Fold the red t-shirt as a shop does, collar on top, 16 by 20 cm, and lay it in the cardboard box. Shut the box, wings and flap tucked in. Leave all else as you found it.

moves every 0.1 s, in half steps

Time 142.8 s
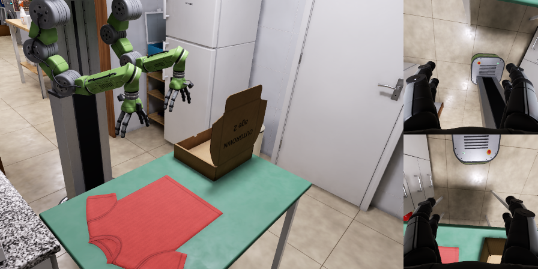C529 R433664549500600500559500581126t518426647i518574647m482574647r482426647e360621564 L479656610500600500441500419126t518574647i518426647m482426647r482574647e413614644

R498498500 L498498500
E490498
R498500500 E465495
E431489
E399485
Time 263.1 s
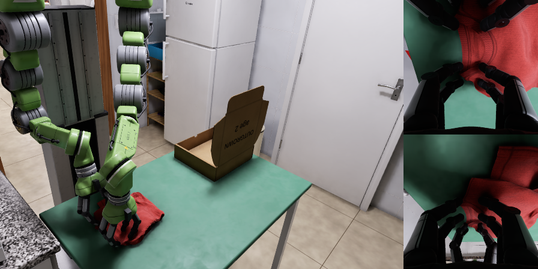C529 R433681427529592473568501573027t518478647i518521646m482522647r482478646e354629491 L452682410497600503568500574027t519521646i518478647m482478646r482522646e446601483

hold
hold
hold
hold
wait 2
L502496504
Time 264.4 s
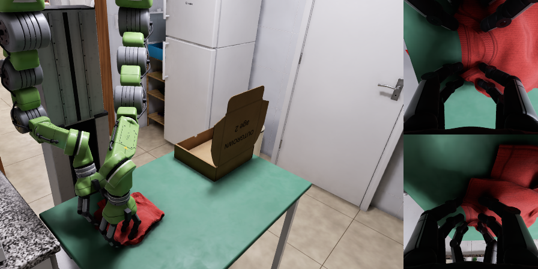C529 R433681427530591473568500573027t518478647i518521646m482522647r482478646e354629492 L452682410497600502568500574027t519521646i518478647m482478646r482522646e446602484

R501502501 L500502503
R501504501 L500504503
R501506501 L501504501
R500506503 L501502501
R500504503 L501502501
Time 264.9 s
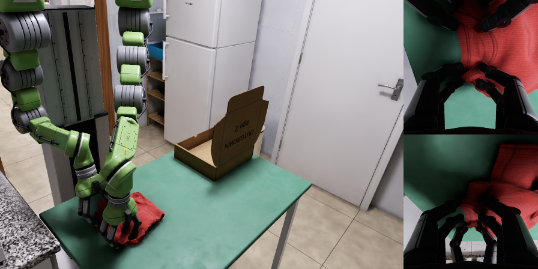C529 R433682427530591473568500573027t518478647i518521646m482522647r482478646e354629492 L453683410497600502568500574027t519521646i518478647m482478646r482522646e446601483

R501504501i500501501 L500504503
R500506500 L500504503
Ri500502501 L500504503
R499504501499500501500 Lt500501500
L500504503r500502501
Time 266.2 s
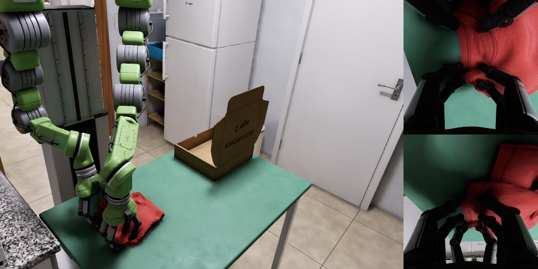C529 R433682427530591473568500574027t518478647i518521646m482522647r482478646e354629491 L453684410498600502568500574028t519522646i518478647m482478646r482521646e446600482

Rt500506500i500495500m500495500r500505500 Lt500496500i500505500m500504500r500497501
Rt500506500m500495500 Lt500496500i500505500m500504500r500496501
Rt500506500i500495500m500495500r500505500 L500506503t500496500i500505500m500504500r500496500
R499504501t500506500i500496500m500495500r500505500 Lt500496500i500505500m500504500r500496500
R499506501t500506500i500496501m500495500 L499504501t500496500i500505500m500504500r500496500
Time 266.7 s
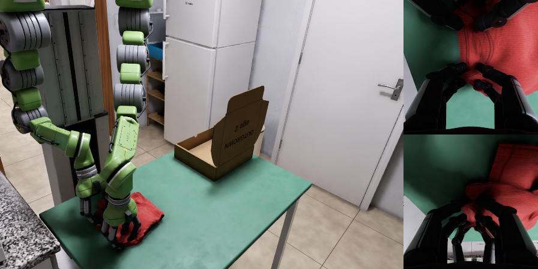C529 R433682427530591473568500573011t518488647i518515646m482514647r482485646e354629491 L453684410498600502568500574014t519516646i518486647m482484646r482516646e446599482

Rt500506500i500496501m500495500r500505500 Lt500496500i500505500m500504500r500497501
Rt500506500m500495500r500505500 Lt500496500i500505500m500504500r500497501
Rt500506500i500496501m500495500r500505500 Lt500496500i500505500m500504500r500497501
Rt500506500i500496501m500494500r500505500 Lt500496500i500505500m500505500r500496501
Rt500506499i500496500m500494500r500505500 Lt500496500i500505500m500505500r500496500
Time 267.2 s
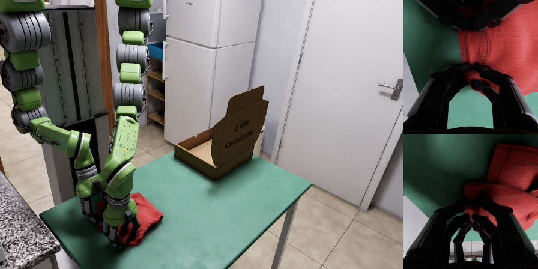C529 R433682427530591473568500573001t518495648i518511647m482507647r482492647e354629491 L453684410498600502568500574002t519510646i518492647m482489647r482511646e446599482

Ri500501500m500494500r500505500 L499506504t500496500i500506500m500505500r500496500
Rt500503499m500494500r500505500 Lt500496500i500506499m500506499r500495500
Rm500494499r500506500 Lt500495500i500506499m500507499
Rt500503499i500499500m500496498r500506499 Lt500494500m500507499r500501500
Rt500510495i500490496m500487493r500513493 L497506503t500499499m500506499
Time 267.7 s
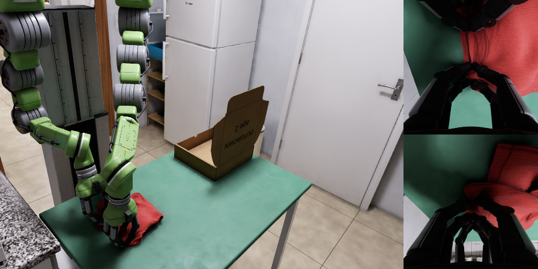C529 R433682427530591472568500573000t518496648i518513646m482506648r482493649e354629491 L453684410498600502568500574000t519507648i518494648m482494647r482509647e446599482

Rt500516492i500481492m500478488r500521488 Li500503498m500507499
Rt500519490i500476489m500473484r500525485 L499504504t500492497i500511495m500508496r500491497
Lt500486494i500518490m500515491r500482493
R499508501 Lt500480491i500526485m500522486r500475488
L500506503
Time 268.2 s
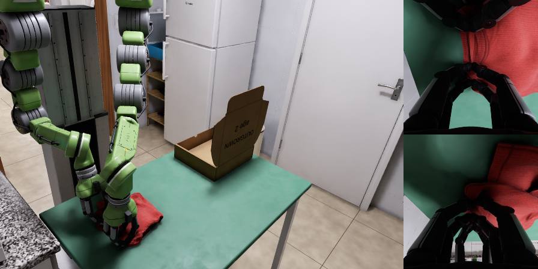C529 R433682427530591473568500573000t518498647i518513646m482504647r482494647e354629491 L453684410497600502568500574000t519506647i518496647m482497646r482507646e446599482

R497506503
hold
hold
L499504504
hold
hold
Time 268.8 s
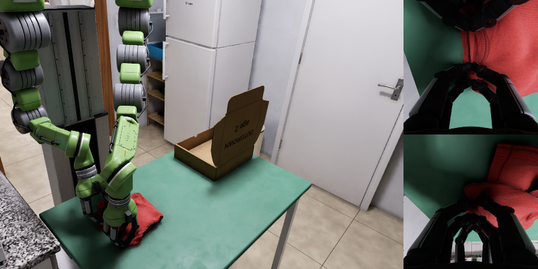C529 R433682427530591472568500573000t518498647i518513646m482504647r482494647e354629491 L453684410497600502568500574000t519506647i518496647m482497646r482507646e447599482

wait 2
R499500501 L499496504
R499492504 L499488504
R499484504 L499482504
R500478506 L500476506
R500474506 L500470506
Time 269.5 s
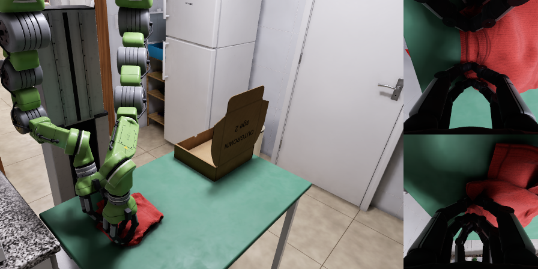C529 R433680427530591472568500573000t519498647i518512646m482504647r482494647e354629491 L453681410497600502568500574000t519506647i518496647m482497646r482507646e446602484

R502472507 L500468506
R505470507500498500500 L500468506
R505470507 L500468503
R505470507 L502470504i500523486
R505468507499500499500 L503466506
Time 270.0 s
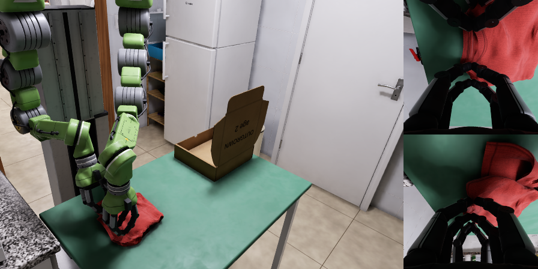C529 R434672428530591473567500574000t519498647i518512646m482504647r482494647e354629490 L453673411497600502568500574000t519506647i518496647m482497646r482507646e446603486

R505468510 L505466510t500486493i500519489m500517490r500483491
R508468512 L506466511t500494497i500509495m500507496r500493497
R509468514 L508468512t500497498i500504497m500502498r500498499
R510470512 L509468514t500498498i500504497
R510470512 L511470515
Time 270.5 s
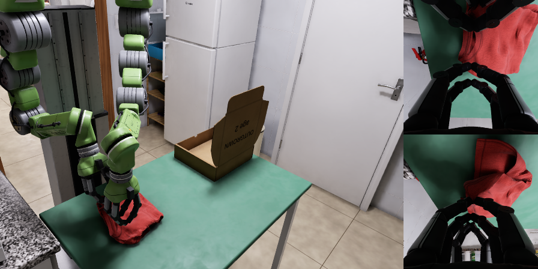C529 R436664431530591472567500574000t519498647i518512646m482504647r482494647e355628488 L455664413497600502568500574000t519507647i518494647m482495646r482508646e447604488

R510472512 L512468514i500504498
R511474515499500499500 L512472517
R511474515 L512474517
R511476515 L511476515
R509480514 L509478514
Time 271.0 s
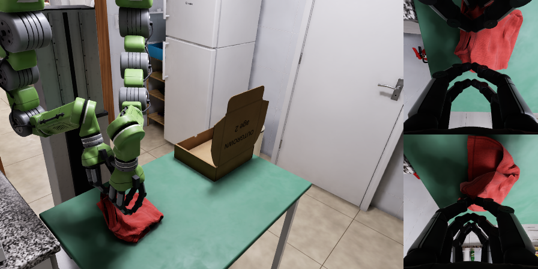C529 R439657434531591472567500574000t519498647i518512646m482504647r482494647e357628486 L458657416497600502568501574000t519507646i518494646m482495646r482508646e448605491

R508484512 L509482514501500499500
R509484511 L509484511
L506490508
Lt500498498
hold
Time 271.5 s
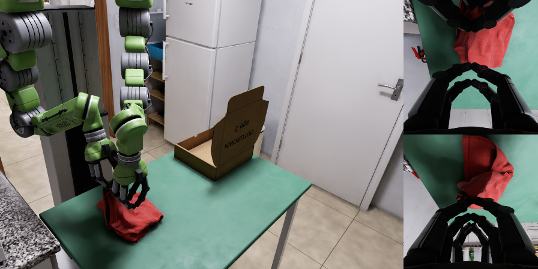C529 R441654435531591472567500574000t519498647i518512646m482504647r482494647e358628484 L460654418498600502568500574000t519507646i518494646m482495646r482508646e449605492

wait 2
Lt500497499
hold
R499498504 L502498504i500503499m500503499r500498499
R499494504 L505494510499498499500t500505500i500495500m500495500r500505500
R499492504 L509488514499494499500t500519501i500480501m500481501r500518501
R499490507 L512486519497492500500t500526501i500471501m500472501r500526501
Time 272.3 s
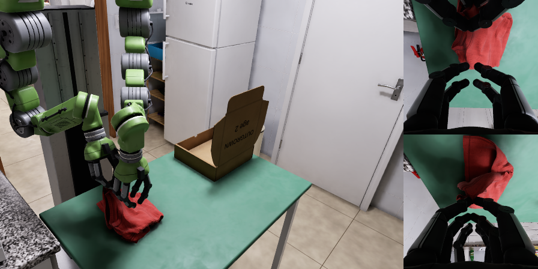C529 R440653435531591472567500574000t519498647i518512646m482504647r482494647e358628484 L461652419498600502566500575017t519518646i518485647m482486646r482517646e449605493

R499488507 L514484521499492499500t500522501m500475501
R500488508 L515484522499490499500t500512500m500485500
R500488508 L516482523497490497500
R499488510 L518484528497490497500t500500499r500501500
R500486511 L520482529497490497500t500499500i500500499
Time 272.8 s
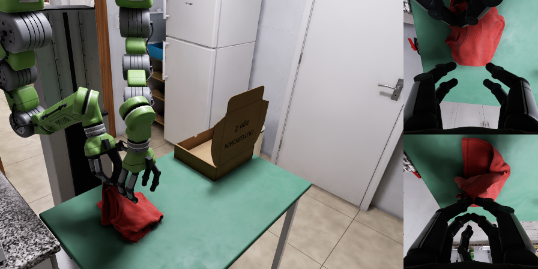C529 R440650437531591472567500574000t519498647i518512646m482504647r482494647e358628484 L466648425500600499559501581053t519535646i518465647m482466647r482534647e450607498

R502486513 L521480530497488497500i500501499m500501500
R502486513 L523480534497488497500
R501486514 L524482536497488497500
R502484515 L524484536497488497500t500499500i500501500r500499500
R503484517501500501500 L524484539497488497500
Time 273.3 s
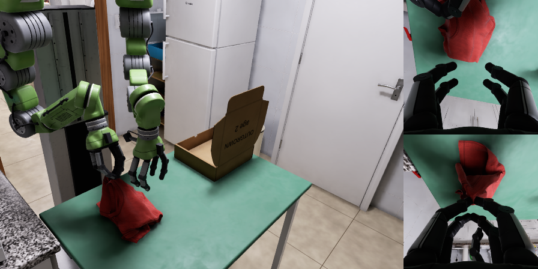C529 R441647440531591472567500574000t519498647i518512646m482504647r482494647e359627483 L471644433503600496550502586052t519534647i518466646m482467647r482534647e451609505

R502486518 L526484543498486496500
R502486518 L526484543498486496500
R502486518 L527486544497486497500
R504484520501500499500 L529490546496484499500
R505484521504500498500 L530492550496480499500
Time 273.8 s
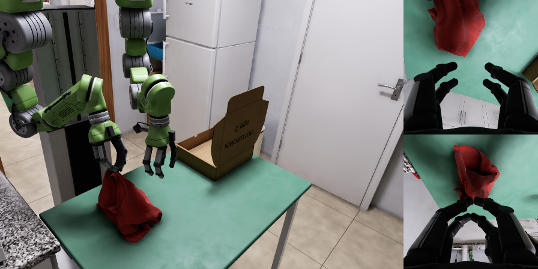C529 R442643444531591473567500574000t519498647i518512646m482504647r482494647e360626481 L479640444506600493538504592050t519533647i518467646m482467647r482533647e452610514

R507484522507500498500 L529492551496478499500
R507486522507498498500 L529492554496476499500e500510538
R507486525507498498500 L526492557496476499500e500514538
R508486527507498498500 L525492558496476499500e497510541
R510486531507498495500 L525492561494476500500
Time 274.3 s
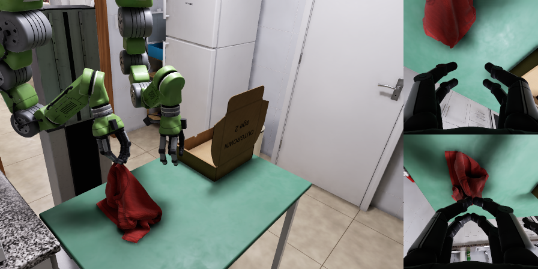C529 R444639451533592479566493574000t518498647i518511646m482504647r482494647e362625480 L487638459509599489516509598050t519533647i518467646m482467647r482533647e451612525

R511486532507498495500 L524492563494476500500
R511486532507498498500 L522494567496476499500
R513486531507498498500 L522494567496478499500
R513488533508498497500 L521496566496478499500
R514488535508498497500 L520496567496478499500
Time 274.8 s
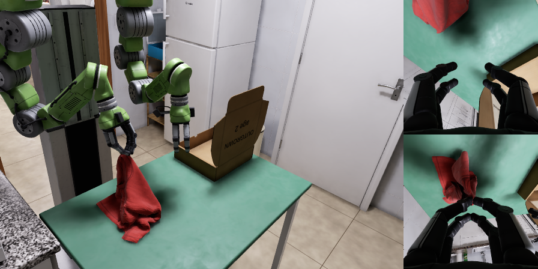C529 R448636459535592485565487575000t518498648i518511646m482504647r482494647e365624479 L493637475511598486497514599050t519533647i518467646m482467647r482533647e448614538

R514488535507498498500 L518496569496478499500
R514488535506500497500 L518496569496478499500
R514488535506500497500 L517496567496478499500
R514490535506498497500 L515496566496480499500
R514490535507498498500 L514498565497482500500e481510521
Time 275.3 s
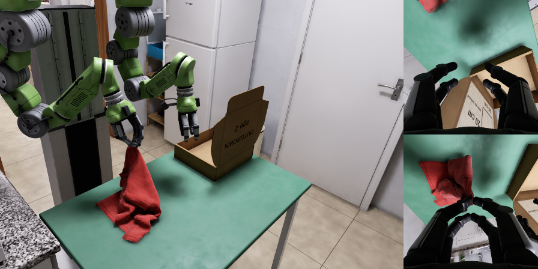C529 R452633469537592491564481575000t518498647i518511646m482504647r482494647e369624477 L499636494515597484476520595050t519533647i518467646m482467647r482533647e441615548

R513492533507498498500 L514498562497482500500e481510518
R514492532506498497500e510496498 L515498560497482500500e481510515
R514492529506498497500e508492500 L512498558497484500500e481510512
R512492528506498497500 L511498553497486500500e482504511
R511494526504500498500 L510500551497486500500
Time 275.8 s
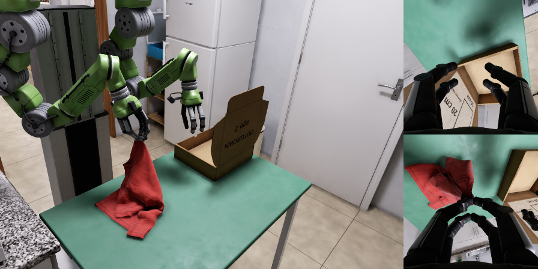C529 R456631477539592496563477574000t518498647i518511646m482504647r482494647e372623477 L503635510517597482462523590050t519533647i518467646m482467647r482533647e436617552

R509494525504500498500 L512500546499486499500
R509494522 L509500541499488499500
R505496513503498497500 L504500522
R500498506501498499500
L499498501
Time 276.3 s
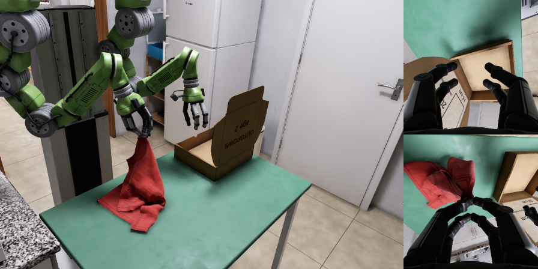C529 R458631481540592498562475574000t518498647i518511646m482504647r482494647e375623477 L504636516519597482456524587050t519533647i518467646m482467647r482533647e434618552

hold
hold
hold
hold
R499498499 L499500499
R497500497 L497502497
